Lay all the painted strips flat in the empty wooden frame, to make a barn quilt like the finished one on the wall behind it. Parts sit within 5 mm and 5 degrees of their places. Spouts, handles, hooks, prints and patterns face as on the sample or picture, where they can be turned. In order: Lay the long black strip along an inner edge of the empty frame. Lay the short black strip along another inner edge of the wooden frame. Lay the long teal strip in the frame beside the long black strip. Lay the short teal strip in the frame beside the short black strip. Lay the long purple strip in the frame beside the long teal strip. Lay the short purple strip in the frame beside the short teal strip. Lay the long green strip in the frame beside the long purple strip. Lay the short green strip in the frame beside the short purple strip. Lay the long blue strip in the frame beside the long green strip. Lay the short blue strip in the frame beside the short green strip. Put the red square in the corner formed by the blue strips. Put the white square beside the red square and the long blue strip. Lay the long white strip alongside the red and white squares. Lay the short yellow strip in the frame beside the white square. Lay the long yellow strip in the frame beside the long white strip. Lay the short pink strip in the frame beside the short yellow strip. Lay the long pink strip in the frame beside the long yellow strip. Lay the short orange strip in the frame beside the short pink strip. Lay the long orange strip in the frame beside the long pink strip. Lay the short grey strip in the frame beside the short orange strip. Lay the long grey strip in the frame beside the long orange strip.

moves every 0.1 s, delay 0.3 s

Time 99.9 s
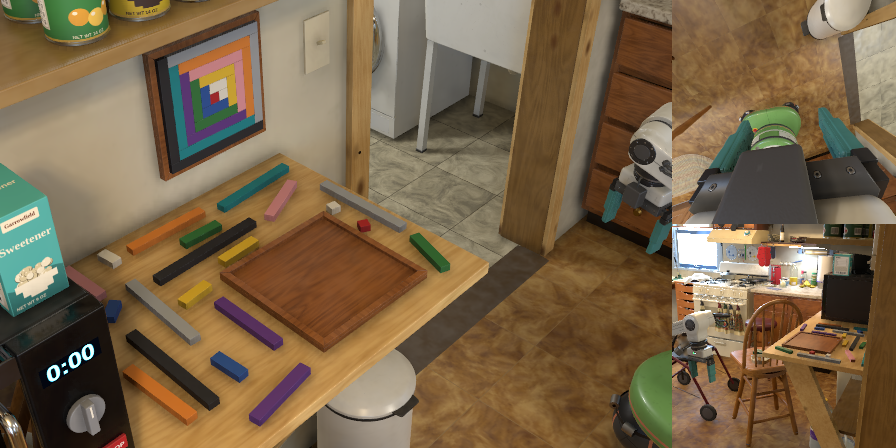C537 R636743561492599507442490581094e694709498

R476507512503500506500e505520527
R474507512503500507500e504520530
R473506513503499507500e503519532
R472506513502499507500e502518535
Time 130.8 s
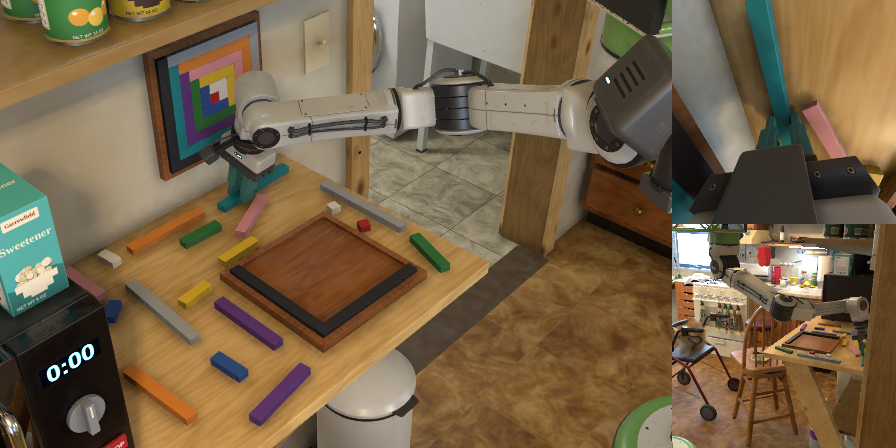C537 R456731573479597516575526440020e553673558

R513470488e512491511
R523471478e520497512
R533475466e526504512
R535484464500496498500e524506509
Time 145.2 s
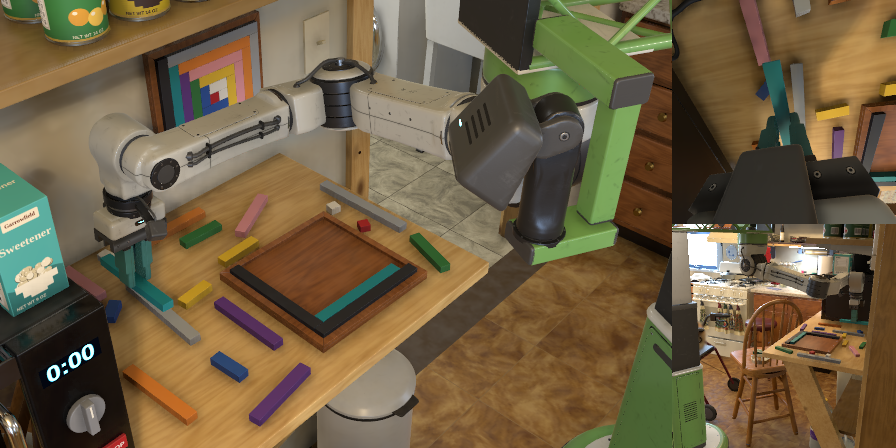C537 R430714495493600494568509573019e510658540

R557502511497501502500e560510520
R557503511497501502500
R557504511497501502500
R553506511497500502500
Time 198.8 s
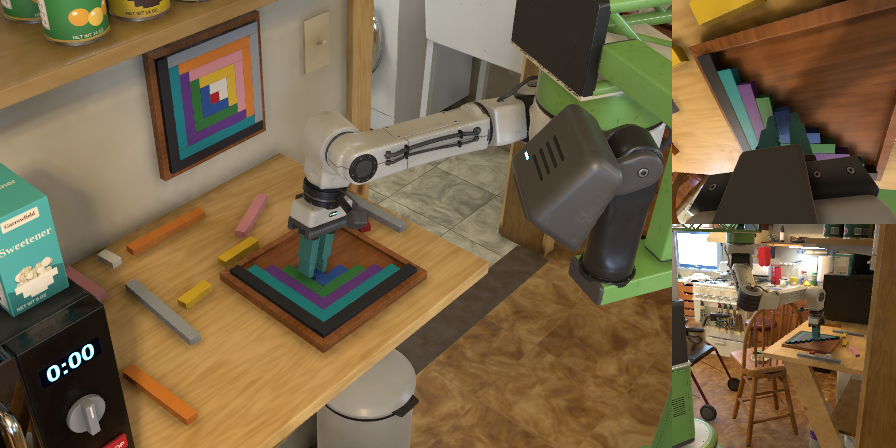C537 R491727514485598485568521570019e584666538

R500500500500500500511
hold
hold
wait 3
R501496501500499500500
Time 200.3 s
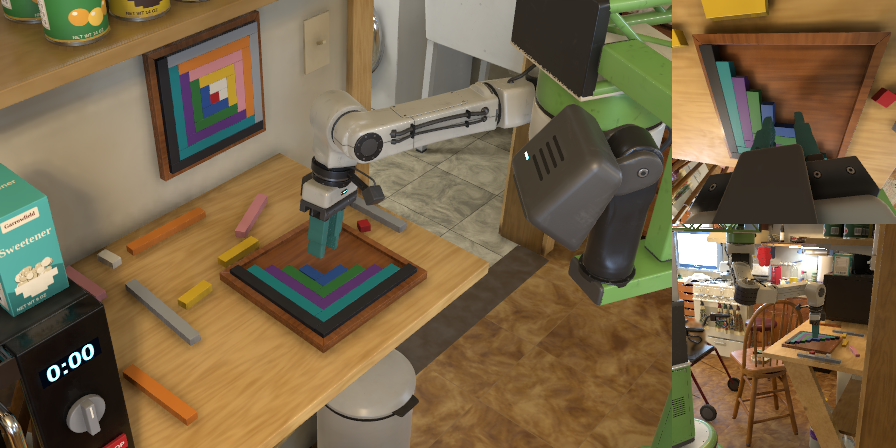C537 R497721522489599489549515586030e588659540

R525501538506469498500
R523502534505472497500
R520502529505476497500
R515504522503481498500
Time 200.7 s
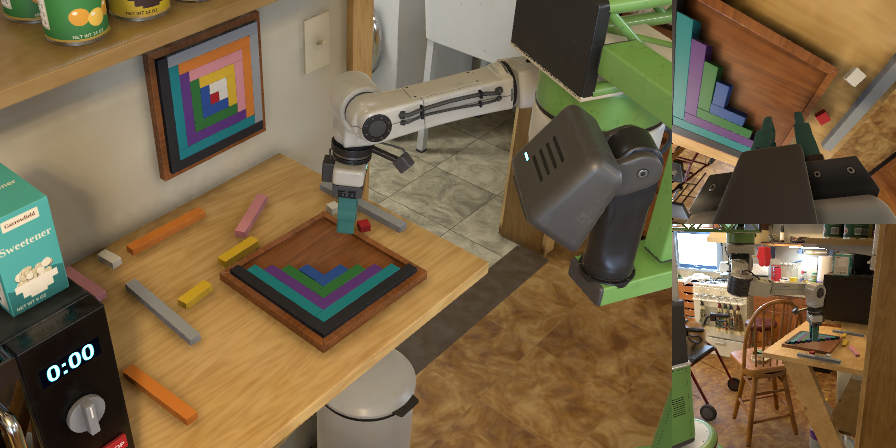C537 R508720540496600495501505600030e596649540

R510505515502487498500
R505505509502492499500
R502503504
R501502501
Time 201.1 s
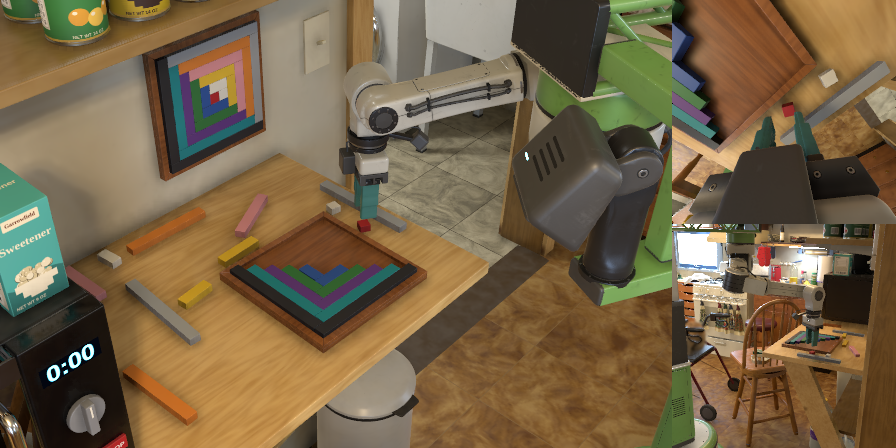C537 R515722550500600499473501596030e599647540

hold
hold
hold
R500507500500499500500
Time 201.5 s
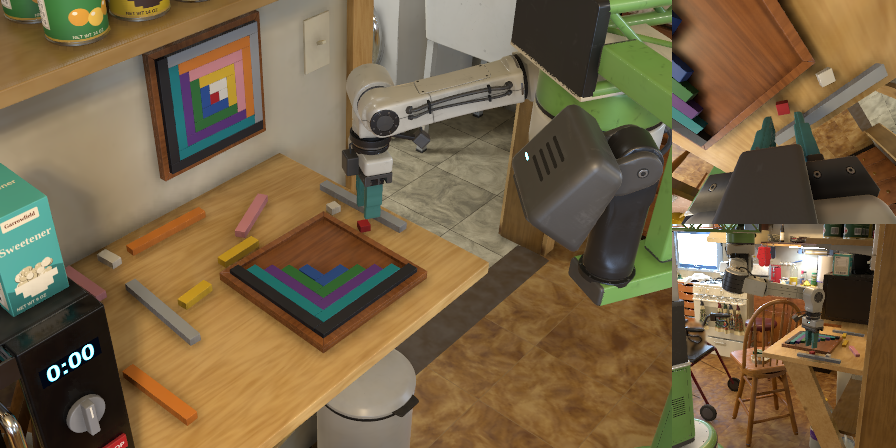C537 R515723551500600500470500595030e599647539

R500514500500498500500e497506500
R500515500500498500500e497505500
R500512500500498500500
R500509500
R500505500
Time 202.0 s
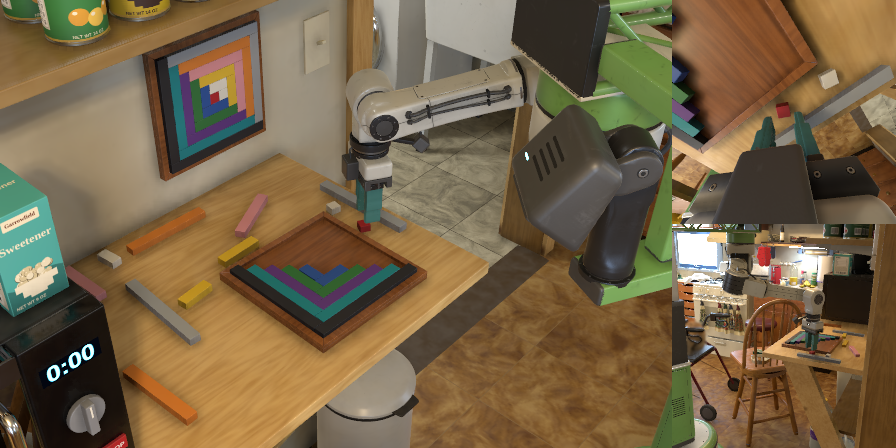C537 R515727551500600500469500595030e598649539

hold
R500500500
hold
hold
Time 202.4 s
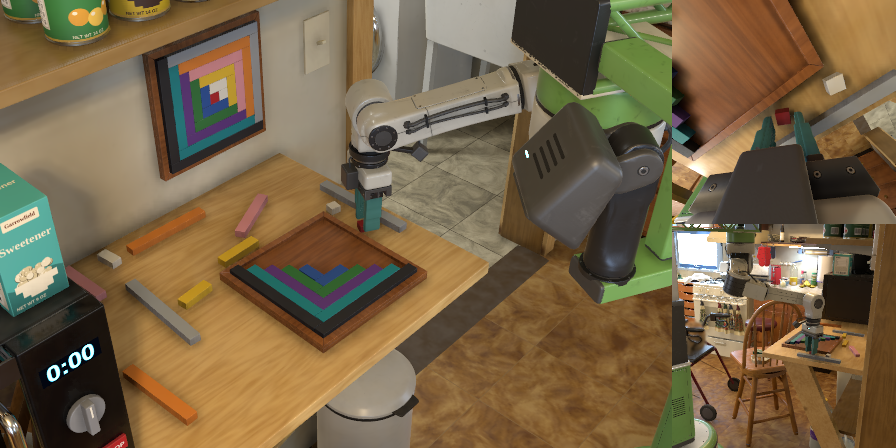C537 R515730551500600500467500594030e598650539

hold
R500500500500500500470
hold
hold
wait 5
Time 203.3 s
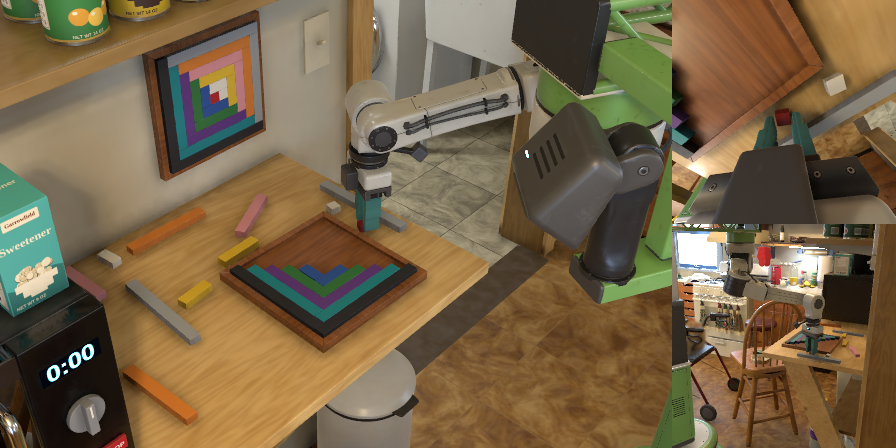C537 R515730551500600500467500595020e598650539

R501495500
R500486500
R499481499499495500500
R498482497499487501500
R496485493499478502500
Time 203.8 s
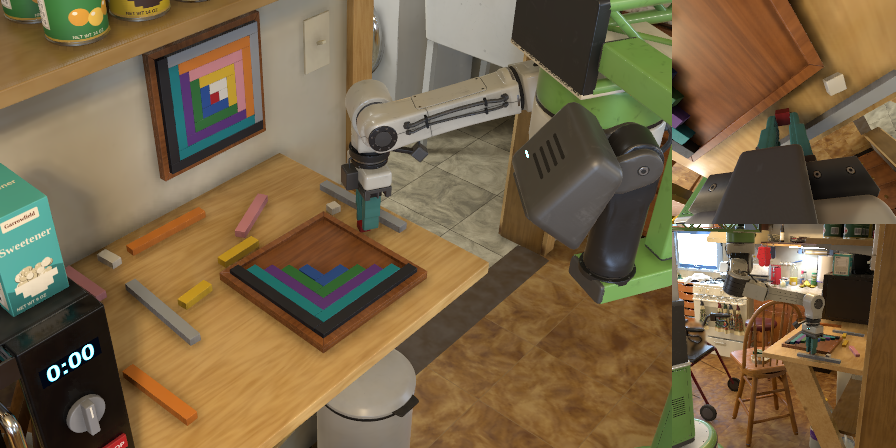C537 R515729551500600500467500595019e598649539

R493486488498472503500
R490489485498469503500
R489492483498468503500e495493502
R488494482499468503500e494494502
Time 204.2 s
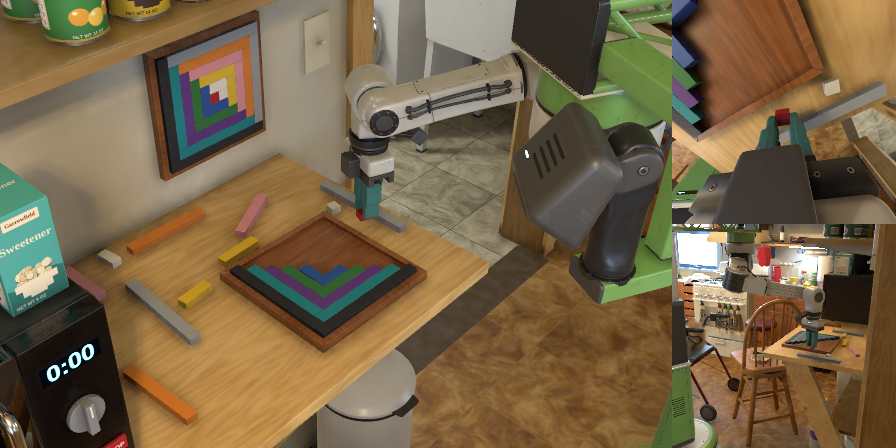C537 R514721549498600499447500585019e599645540

R488496482499468504500e494495502
R488498481499468505500
R488499481500468505500
R488498481500468505500
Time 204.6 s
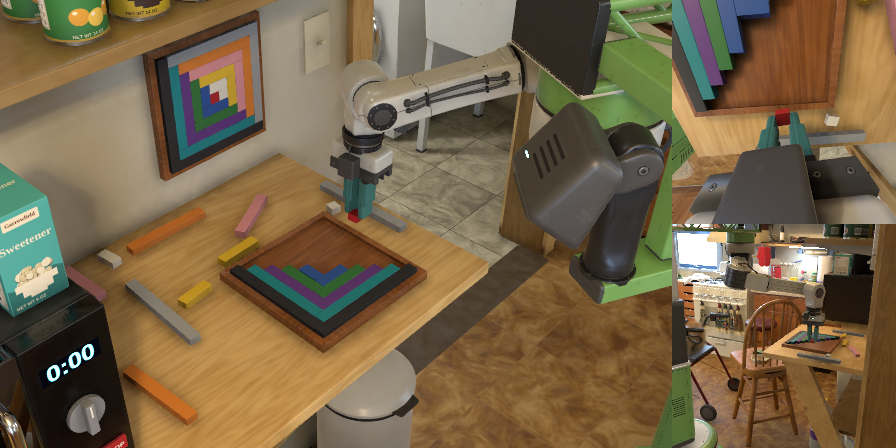C537 R509718542495600495414499551019e596642541

R488500482500468505500
R488500482501469505500
R488500481501469506500
R488501481501468506500e491499502
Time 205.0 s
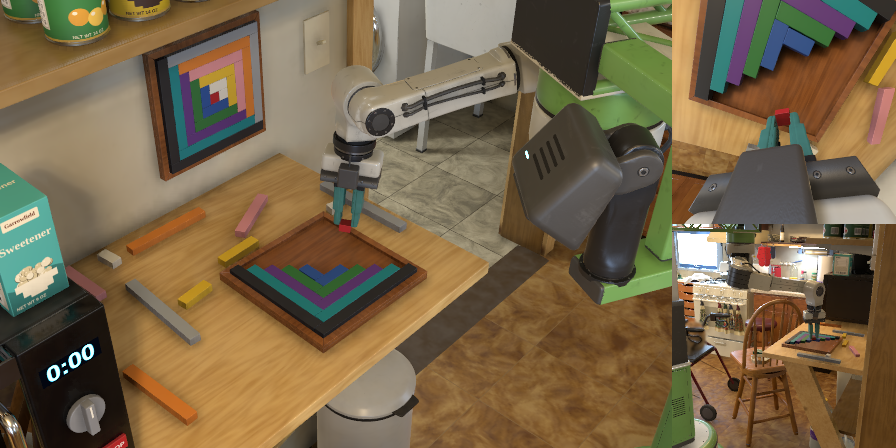C537 R504718534492599491401492507019e594643541

R489501482501468506500
R489501483501471506500
R491502485501475506500
R493503489501481504500
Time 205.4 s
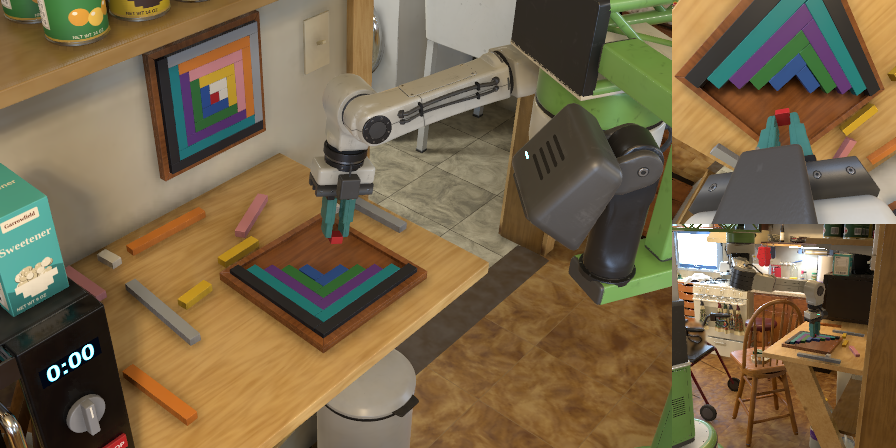C537 R499718526488599488409485461019e590644542

R495503493501487503500
R497503496501492502500
R499503497
hold
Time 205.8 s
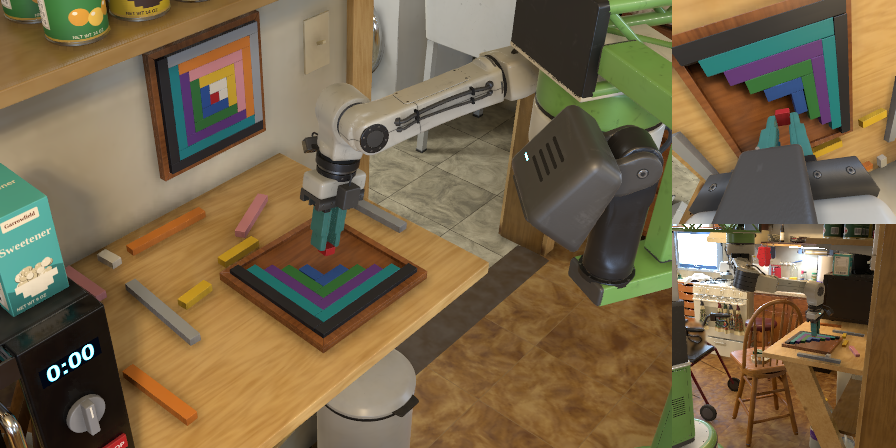C537 R496719520486598485428480434019e588646542

R500501500
hold
hold
hold
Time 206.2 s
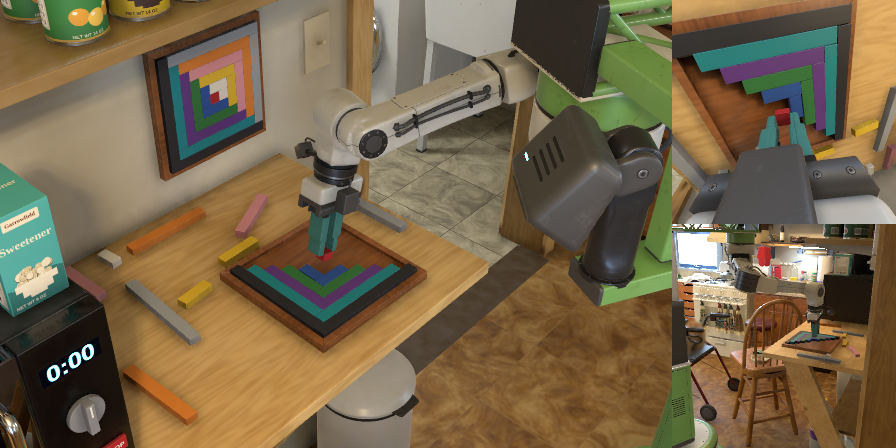C537 R495720519485598485432479430019e587646542

R500507499
R500513498
R500514497
R500510498
R500507496
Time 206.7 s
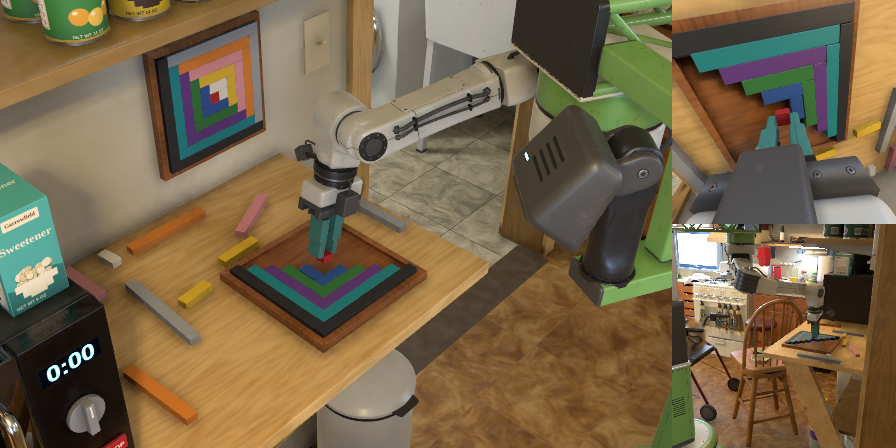C537 R495723519485598485432479430019e587648542

R499504495
R499502496
R500501497
R501501499
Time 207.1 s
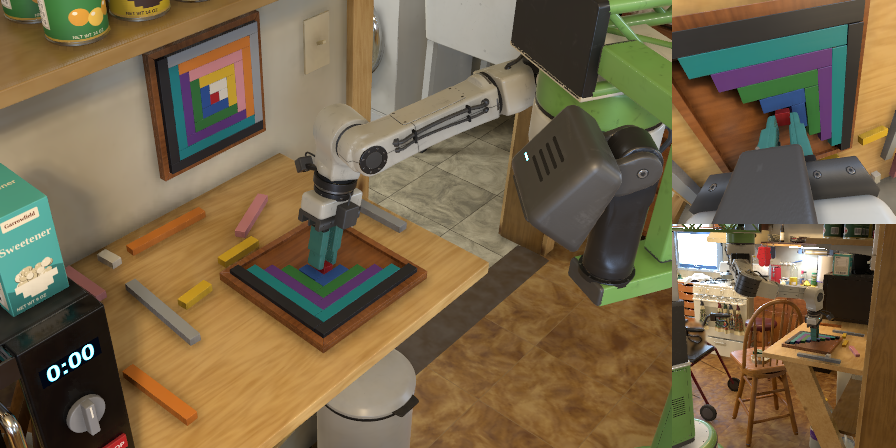C537 R495726517485598485432479430019e586651542

R501501501
R501501502
hold
hold
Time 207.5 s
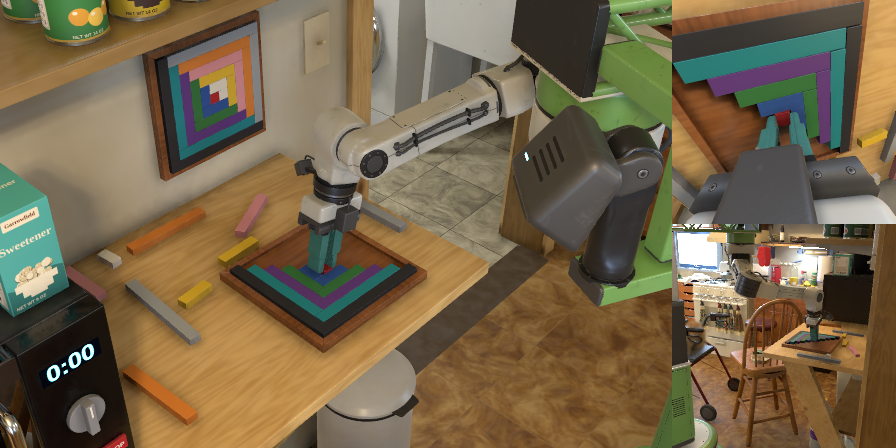C537 R495727517485598485432479430019e586651542

hold
R500500500500500500511
hold
hold
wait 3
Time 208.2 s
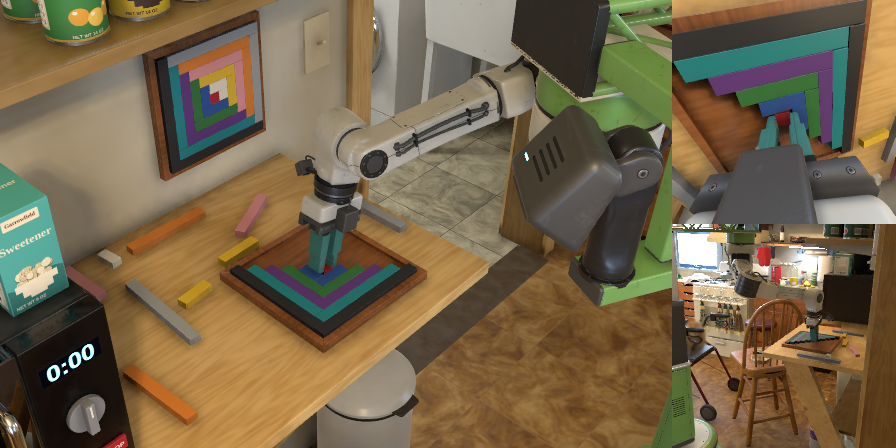C537 R495727517485598485432479430019e587651542

R500495501
R500488502500503499500
R501485506500509498500
R501486513499516496500
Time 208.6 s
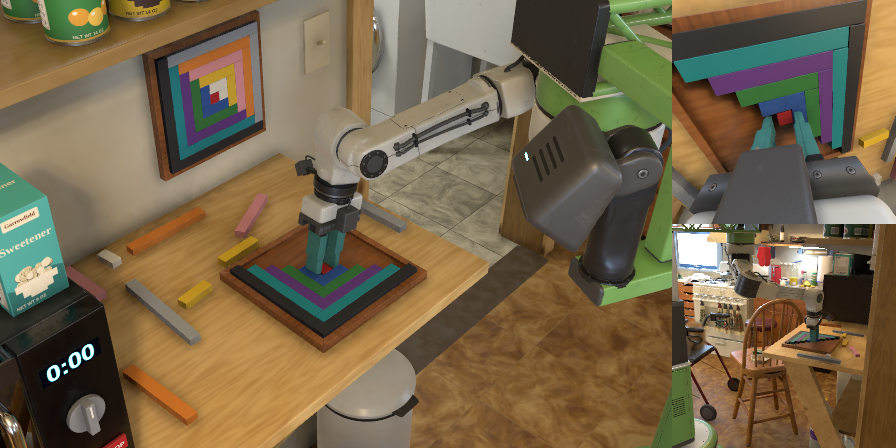C537 R495727517485598485432479430030e587651542

R502490521498524494500e500490501
R502492528499530493500e499491501
R503495532499533493500e498492501
R503498533500535494500
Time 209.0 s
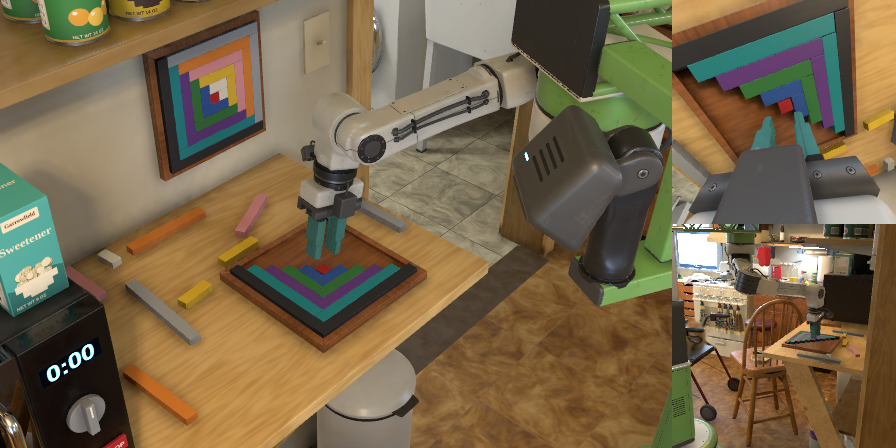C537 R496721523488598487417482448030e587647542

R502499533500535494500
R503499533500534494500
R503500533501534494500
R503500533501535495500e493497501
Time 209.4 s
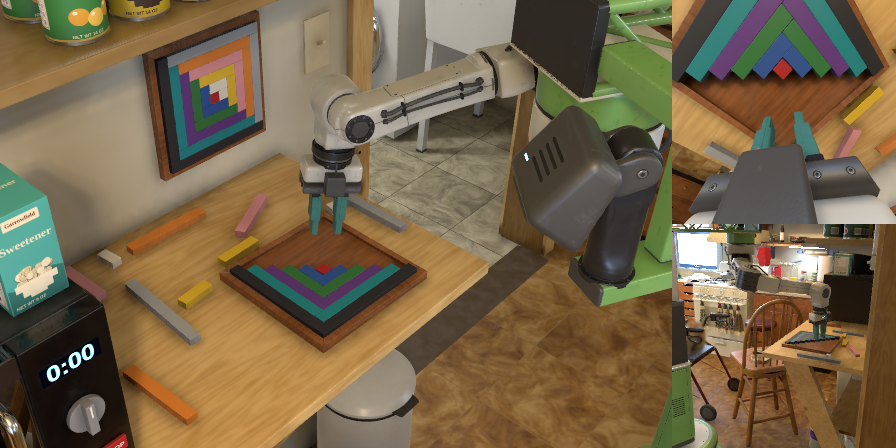C537 R497720536492599491401491495030e586645542

R502500533501535495500e493496501
R503501533502535496500e493497501
R503503530503532496500
R502503526502527497500
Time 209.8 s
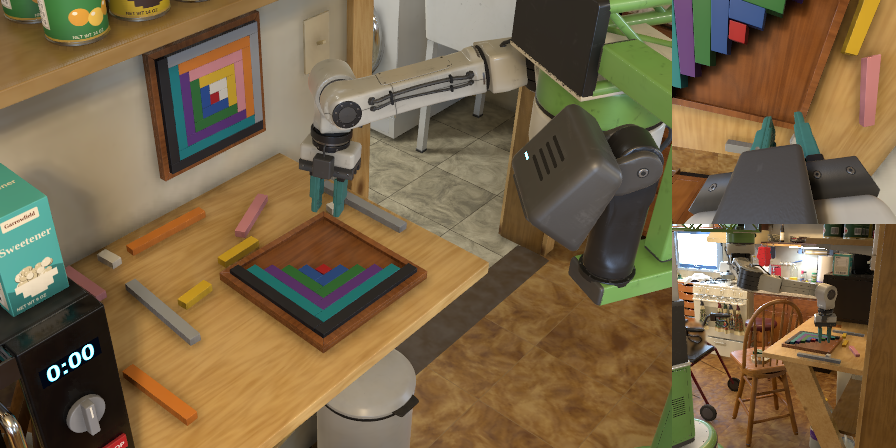C537 R498720550496600495410499544030e584644543

R501504520502521498500
R501504513502515499500
R501504507501509499500
R501504504
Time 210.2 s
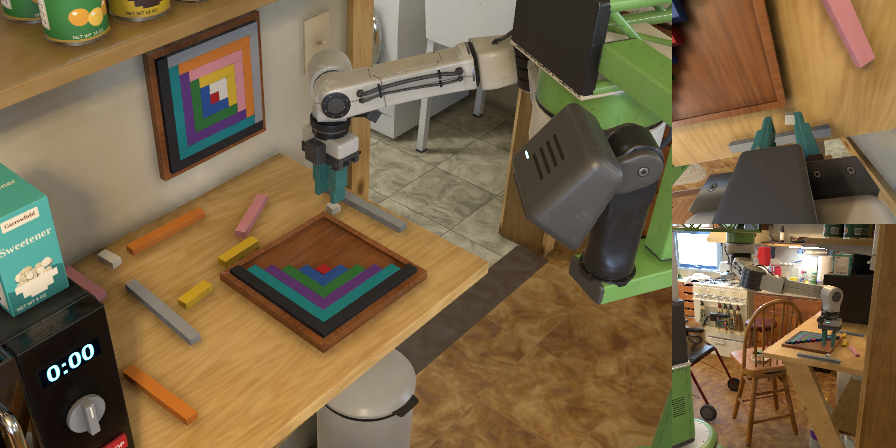C537 R498721561499600498433501574030e581645543

hold
hold
hold
hold
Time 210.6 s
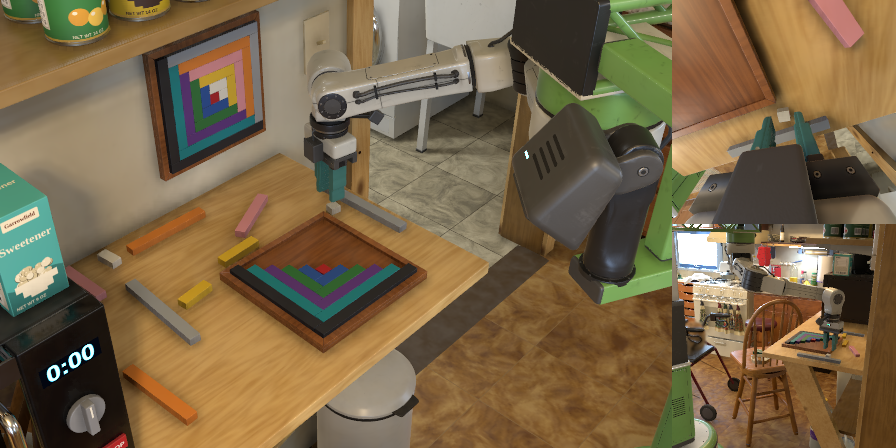C537 R499723564500600500441500581030e580646543

R500507499
R500514499
R500516499
R500512499
R500508499
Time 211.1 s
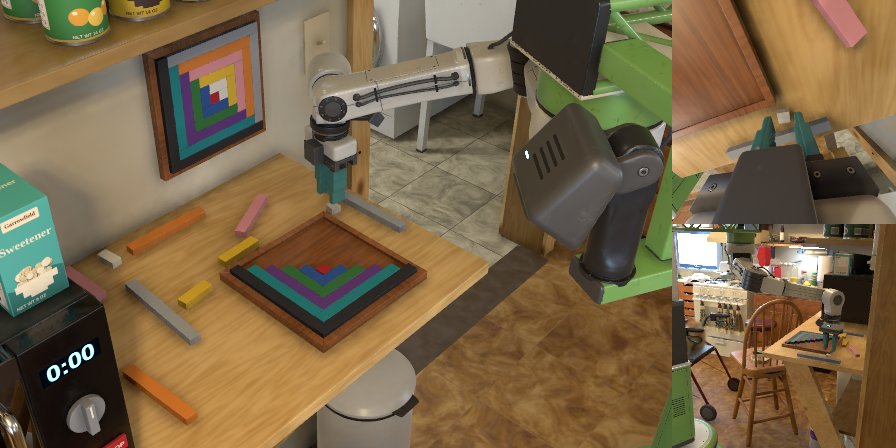C537 R499726563500600500441500581030e580648543

R500505500
hold
hold
hold
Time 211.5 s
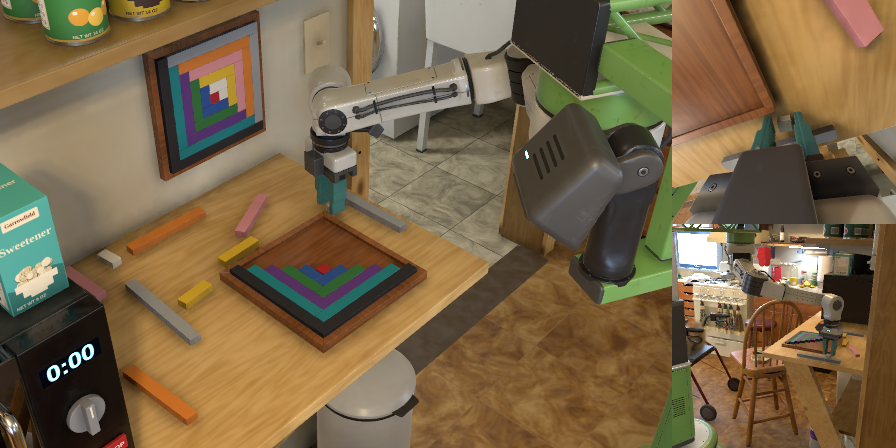C537 R499730563500600500441500581030e580650542

R501499500500500500470
hold
hold
R500500500
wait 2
R500495500
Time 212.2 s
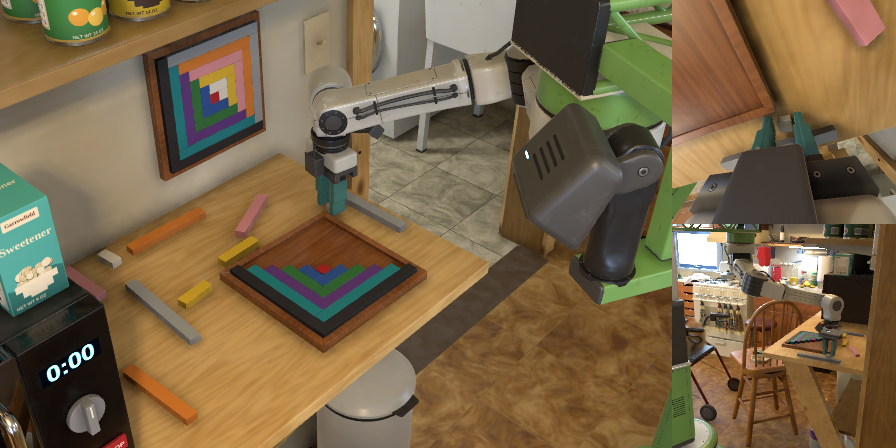C537 R499730563500600500441500581020e580651542

R500486499
R500479497500505501500
R500478492498514502500
R500481483497523502500
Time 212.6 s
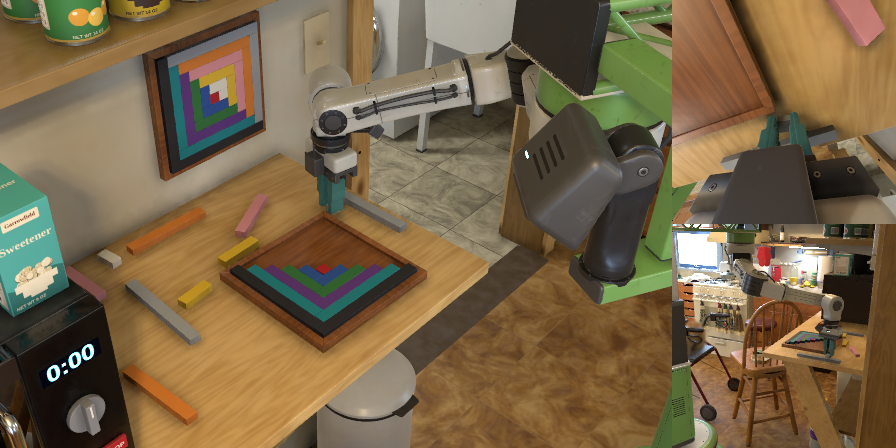C537 R499729563500600500441500581019e580650542

R500484473496529502500e512496499
R499489467495533502500e510498499
R499493465494534502500
R499497464494534501500
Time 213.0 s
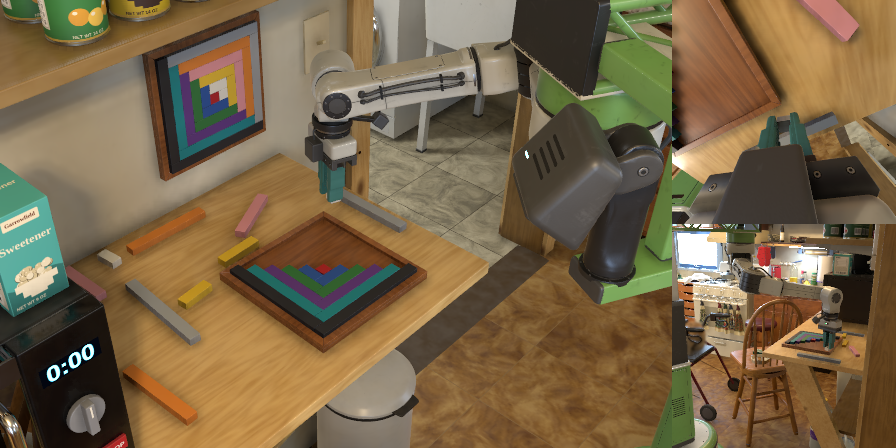C537 R499720558497600498462501593019e584647542

R500499464494534501500
R500501463493534501500e509510497
R500501463492534500500
R500502466493531500500
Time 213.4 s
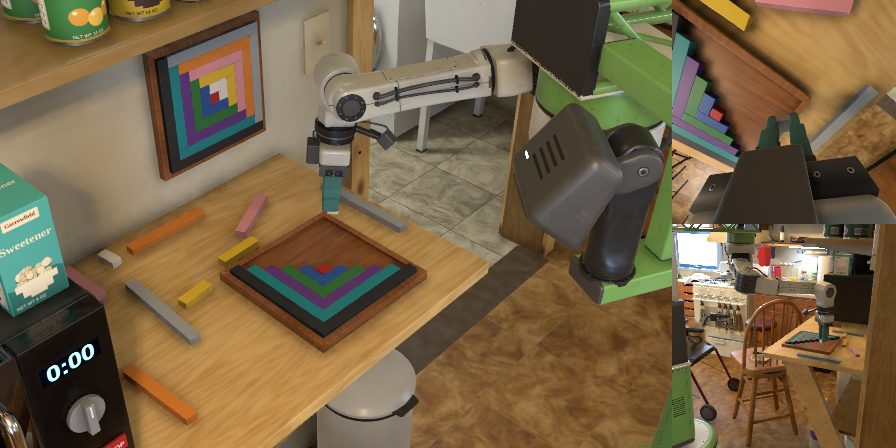C537 R499718545493600493504507600019e588648542

R500503472494526500500
R500504479495520499500
R500505485496514499500
R500504491497509500500
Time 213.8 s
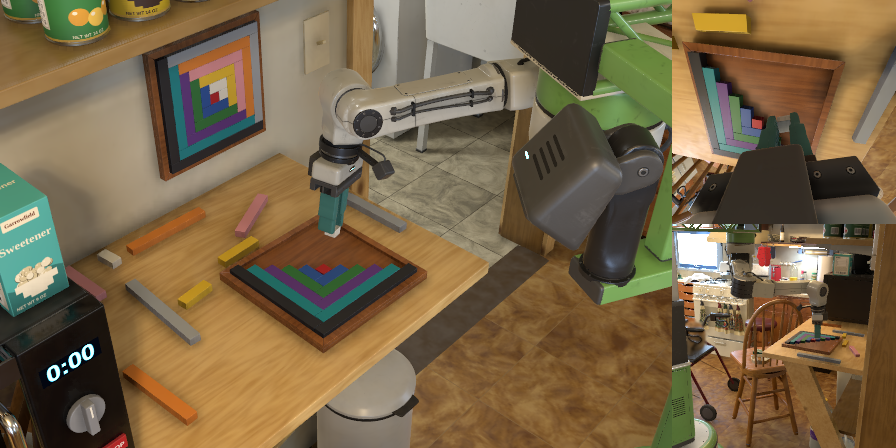C537 R499718530488599488549517585019e592653540

R500503496
R500502499
hold
hold
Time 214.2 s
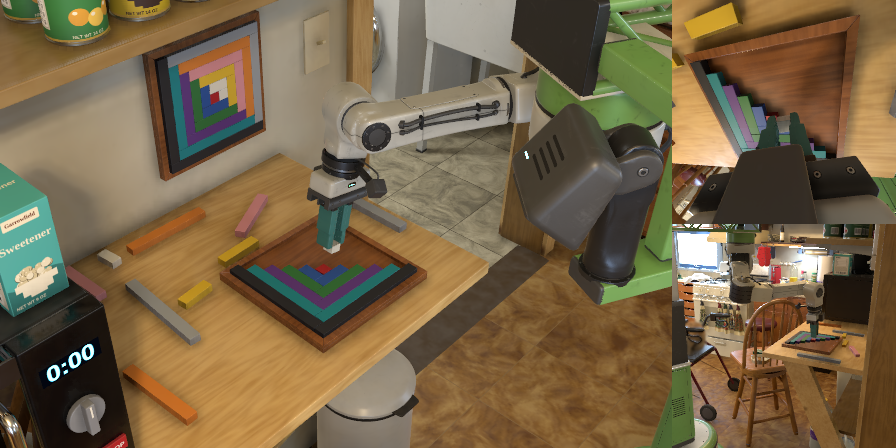C537 R499720523485598485568521570019e593658539

hold
R501507499
R501513497
R501514496
